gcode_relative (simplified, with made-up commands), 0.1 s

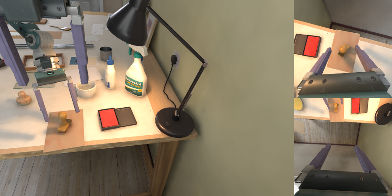R 293 38 1110, -2 7 -100, 82 57 3, 80. L 134 163 858, 46 -29 -84, -53 -85 0, 80. Camera 515 -137 1272, -26 75 -60, 91 40 11

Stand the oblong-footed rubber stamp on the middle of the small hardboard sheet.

T2 G91 G1 X11.0 Y8.1 Z15.4
